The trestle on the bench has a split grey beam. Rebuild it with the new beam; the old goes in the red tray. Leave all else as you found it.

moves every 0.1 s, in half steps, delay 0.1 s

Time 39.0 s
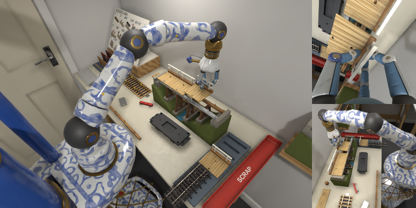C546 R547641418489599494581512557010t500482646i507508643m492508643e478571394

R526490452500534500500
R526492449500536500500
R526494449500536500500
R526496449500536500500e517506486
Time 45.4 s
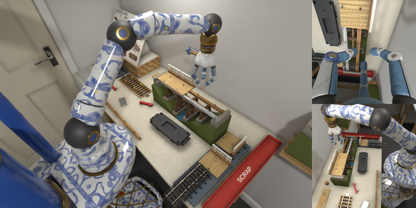C546 R542634421496600499596504529034t500475647i522513646m478512647e467563395

R464494563500464500500
R464500560500466500500
R467502555501470499500
R477508539500478500500
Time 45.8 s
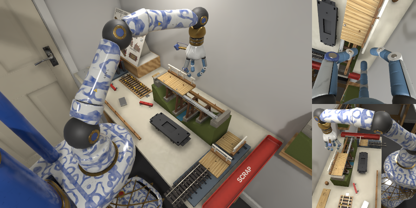C546 R532633436497600498583504556034t500475647i522513646m478512647e462563399

R488510522500488500500
R496508510501494501500
hold
hold
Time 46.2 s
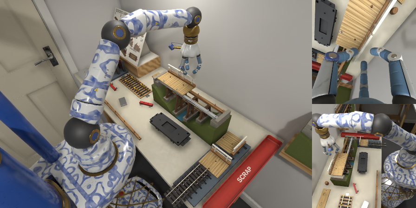C546 R530634441497600498577504563034t500475647i522513646m478512647e462564400

hold
R501502501497500503500
R501508501494500508500
R503522500493500510500
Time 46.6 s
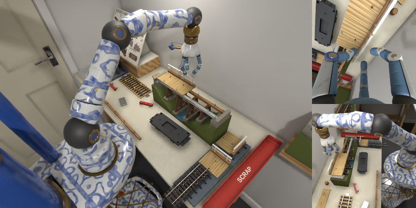C546 R530635441495600496577506563034t500475647i522513646m478512647e465567401

R503536500494500508500
R500550500497500506500
R500560500
R499548499
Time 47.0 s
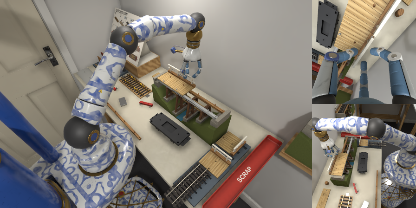C546 R530644441490599493577513563034t500475647i522513646m478512647e468572403

R499530499
R499514499
Re494506506
hold
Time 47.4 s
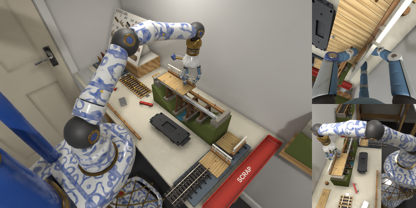C546 R530650441490599493577513563034t500475647i522513646m478512647e468573404

Rt500503500i498499500m503499500
Rt500505500i496498500m505498500
R499500499t500505500i496498500m505498500
Rt500505500i496497500m505497500
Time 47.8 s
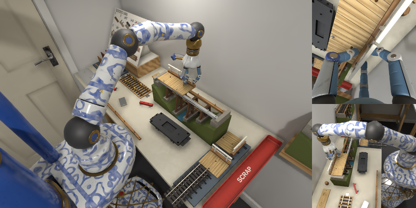C546 R530650441490599493577512563028t500479647i519511647m481511647e467573405

Rt500505500i496497500m504497500
Ri496497500m503498500
Rt500503498i496498498m504497497
Rt500507496i492495495m509494495
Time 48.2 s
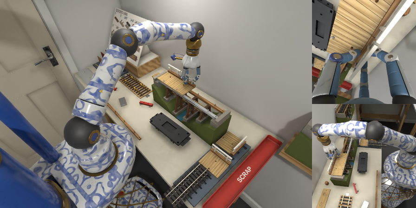C546 R530650440490599493577512563021t500482647i516510647m484510647e467573404

Rt500509495i491494494m510493494
Rt500509496
Rt500511496i496494498m505493497
Rt500511495i498493498m503493497
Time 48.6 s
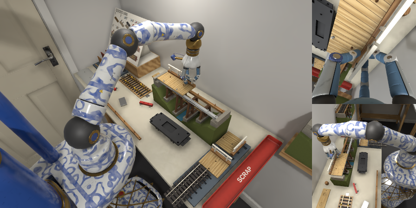C546 R530650440490599493577512563012t500483646i510508644m491508644e467573405

Rt500510496m502492498
R500498500
R500490500t500510495i499492498
R500480500
R500472500i495495497m506494496
R500468497
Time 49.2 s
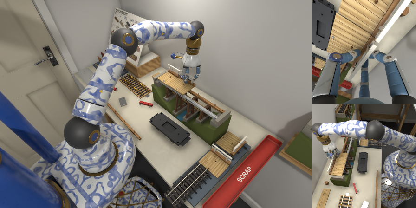C546 R530647441490599493577512563012t500482646i510508644m491508644e467572404

R499464487500498500500
R492460474499496501500
R475460466499486501500
R458466463500476500500
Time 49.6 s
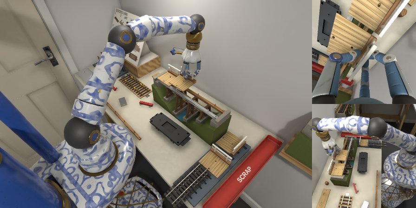C546 R529640438490599493576513564011t500483646i508508643m493508644e465568402

R442480467500470500500
R435498474499466499500
R431512484497462500500
R428520489499462501500
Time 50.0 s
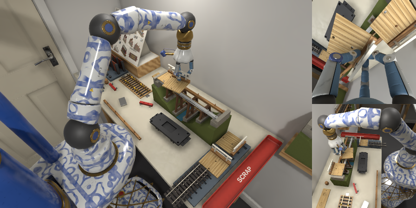C546 R516636430493599491557512581011t500483646i508508643m493508644e451554394

R429526491499462501500
R431530492500462500500e456476484
R431534498500462500500
R429536499499464501500
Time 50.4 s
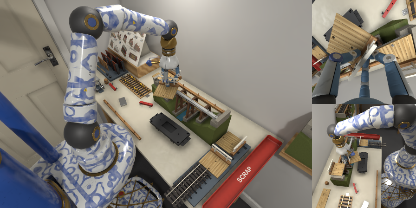C546 R500643428496599489531512594011t500483646i508508643m493508644e442548390

R431538498499464501500
R431540501500462500500
R429540502500462500500
R429542502500464500500
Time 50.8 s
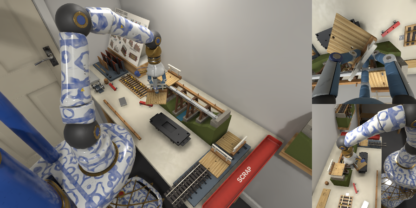C546 R485652428499599488502512599011t500483646i508508643m493508644e436545387

R431544503500464500500
R429546505500462500500
R429550505500462500500
R431552506500464500500
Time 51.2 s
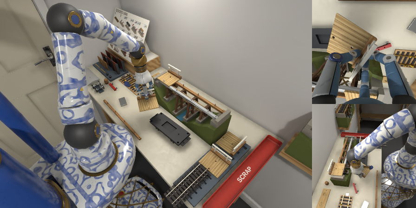C546 R469662428503599488474512596011t500483646i508508643m493508644e431545388

R431554509499464501500
R431560515501462501500
R433568520501464501500
R440572525500470500500e474540551
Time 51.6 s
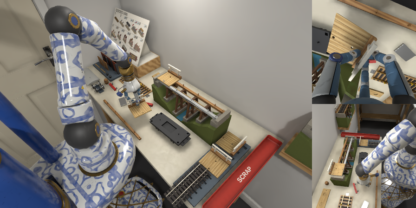C546 R454675431506599490448512584011t500483646i508508643m493508644e426550395

R461564526500480500500e480540548
R480548522501490501500
R494534514
R499522504
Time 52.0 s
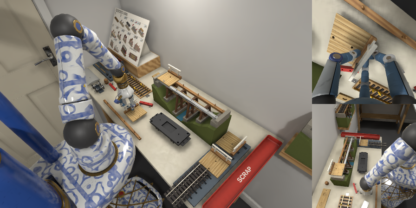C546 R446688436507599490437512577011t500483646i508508643m493508644e424558403

R500510500
hold
hold
R500500500
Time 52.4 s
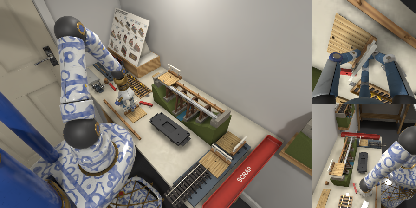C546 R446690436507599491437512577011t500483646i508508643m493508644e424558404

Rt500507497i497496498m503495497
Rt500502499i499499499m501498499
R500498500t500499500i501500500m499500500
Rt500499500i501501500m499501500
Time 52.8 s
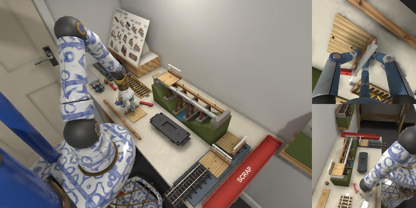C546 R446690436507599491437512577011t500482646i508509643m493509644e424558404

R500494500t500499500i502501500m498501500
R500480500501500501500t500498499i503501500m497501500
R501462499506500503500t500494500i507503501m492503501
R501438499508500506500t500495500i508503502m490503502
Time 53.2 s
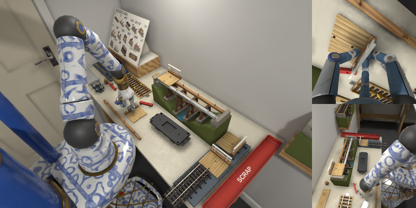C546 R446687436507599492437511577017t500480646i511510643m490510644e425555401

R504420499508502509500i508502502m491502502
R518418504506510506500i506501502m494501502
R534428512501522501500m496501501
R546438516500530500500i503500501
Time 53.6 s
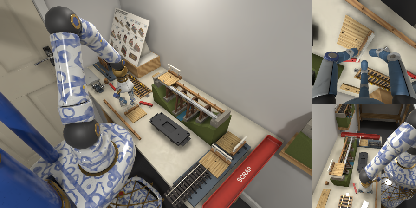C546 R448673437502600497439504579030t500475646i519512646m481512646e428547391

R555446519499536499500
R558452519499538499500m499500500e504502501
R559458521500538500500e507504507
R559460521500538500500
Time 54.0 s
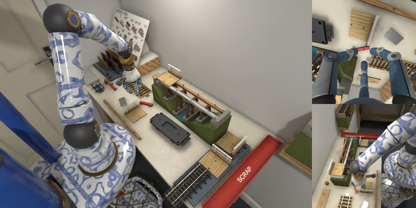C546 R460659441501600496465504594033t500475646i521512646m479513646e430545388

R558460519500538500500
R558462519500538500500
R558464519500538500500
R558464519501538499500
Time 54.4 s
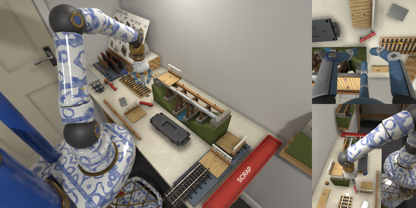C546 R473650446500600496494504600034t500475646i522512646m478513646e434547391

R558466519501538499500
R558466519500538500500
R558468519500538500500
R558468519501538499500
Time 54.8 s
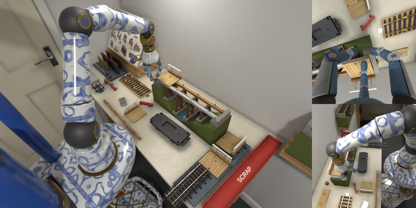C546 R486643451499600496524504597034t500475646i522512646m478513646e439551396

R558468519501538499500
R558472519500538500500
R558474519500536500500
R558476519501538499500
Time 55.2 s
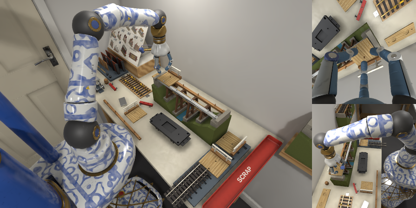C546 R499636455498600496551504586034t500475646i522512646m478513646e446557401

R556480518501538499500
R552488519501534499500
R546498516501530499500
R531508509500520500500
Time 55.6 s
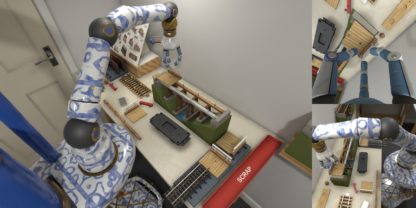C546 R511632459498600497572504569034t500475646i522512646m478513646e455565405

R516514504501510501500e510520510
R506510503
hold
hold
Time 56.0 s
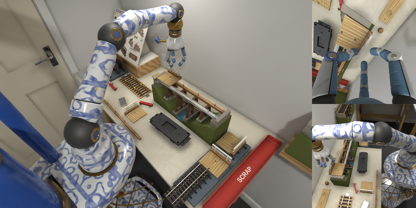C546 R514635460497600498577504563034t500475646i522512646m478513646e456568407

hold
hold
R500504500497500503500
R501508501494500508500
R504522501493500510500
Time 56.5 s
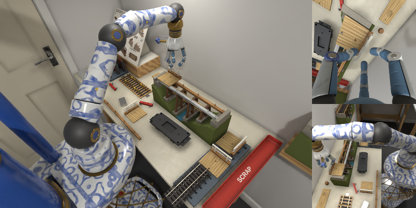C546 R514635460494600496577507563034t500475646i522512646m478513646e459571407

R503536500494500508500
R500550500497500506500
R500558500
R499548499
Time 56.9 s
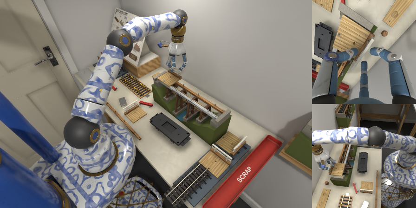C546 R514646460490599493577513563034t500475646i522512646m478513646e461576410

R499530499
R499514499
hold
hold
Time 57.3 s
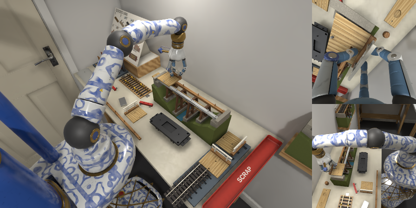C546 R514650460490599493577512563034t500475646i522512646m478513646e461577410

Rt500502500i498499500m502499500
Rt500504500i496498500m504497500
R499500499i496498500
Rt500504500i496498500m504497500
Rt500504500i496498500m504498500
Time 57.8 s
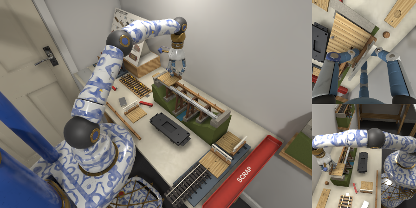C546 R514650460490599493577512563025t500480646i518510647m482510646e461576410

Rt500504500i496498500m504498500
Rt500501500i498499499m502499499
Rt500504498i494496497m505496497
Rt500508496i491494494m509494494
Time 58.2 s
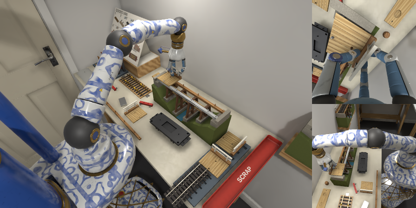C546 R514650460490599493577512563019t500481646i514509646m486509646e461576410

Rt500509496i491494495m509494495
Rt500510496i494494497m507494497
Ri497494498m503494498
Rt500509496i495494497m505494497
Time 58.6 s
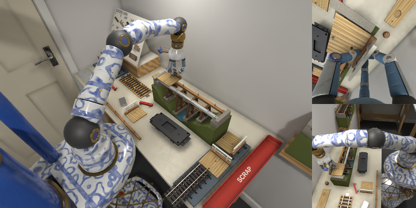C546 R514650460490599493577512563012t500482646i509508644m491508644e461576410

hold
hold
R500490500
R500482500
R500474500
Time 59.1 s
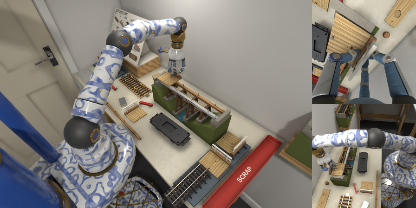C546 R514649460490599493577512563010t500482646i508508643m492508643e461576410

R500466497
R497458483500506500500
R496456462500514500500
R492466435500524500500
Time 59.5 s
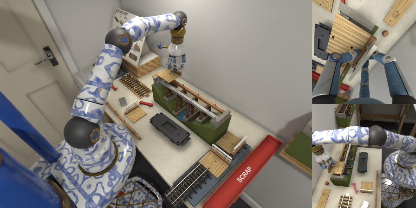C546 R514641457490599493579512560010t500482646i508508643m492508643e459570407

R490482415499534501500
R488496405497536500500e459442464
R488506402497538500500e462450464
R488512402500538500500e471454461
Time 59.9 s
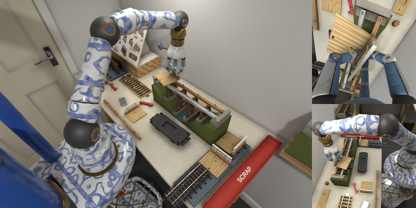C546 R511638439489599496591512539010t500482646i508508643m492508643e451556398

R491514402500536500500
R488516402497538500500
R488520402497538500500
R490522404497536500500
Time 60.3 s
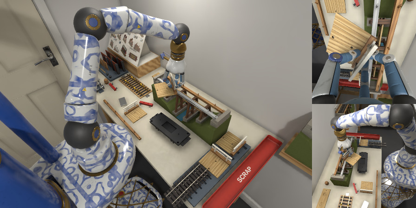C546 R509641420488599499598512514010t500482646i508508643m492508643e447550391

R490522404497536500500
R490524404497538500500
R488526402500538500500e497484475
R488528405500536500500e500488477
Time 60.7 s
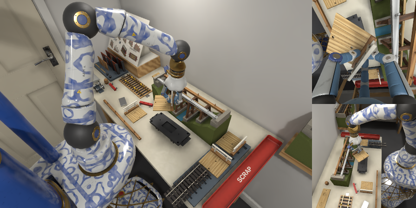C546 R507647396488599502598512482010t500482646i508508643m492508643e445543381

R488530405497536500500
R488534402497538500500
R490540404497538500500
R490546407497536500500
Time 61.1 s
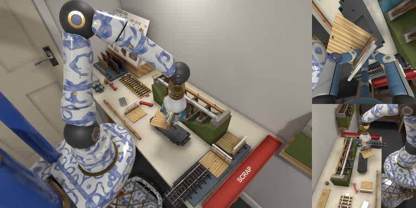C546 R504655374490599505589512455010t500482646i508508643m492508643e449542377

R488552408499536499500
R488558414499534499500
R491564419500530500500
R494576431500526500500e583540500
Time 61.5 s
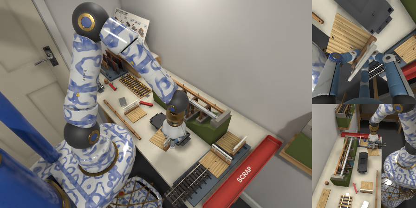C546 R502665357492599507575511435010t500482646i508508643m492508643e457544375

R494584442497522500500e588548495
R495578463497514500500e578546488
R496566482500506500500e562540489
R499548493
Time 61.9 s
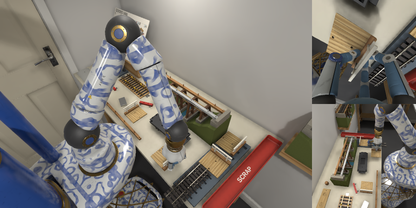C546 R501685344492599508563511423010t500482646i508508643m492508643e479556373

R500528500
R500512500
hold
hold
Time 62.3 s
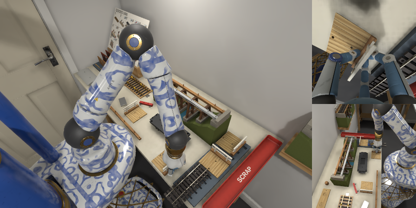C546 R501690343492599508563511423010t500482646i508508643m492507643e482558373

hold
R501498501499500499500t500505497i500497499m500497499
Rt500498500i508502502m492502502
R500494500t500494500i513505503m487505503
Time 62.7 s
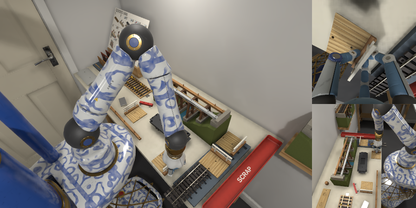C546 R501690343493599508563511423011t500481646i508508643m492508643e482558373

R500480500499500499500t500494501i514505503m486505503
R499462501496502496500t500495501
R499438501492500494500i504501501m496501501
R500420503490498493500t500499500i501500500m499500500
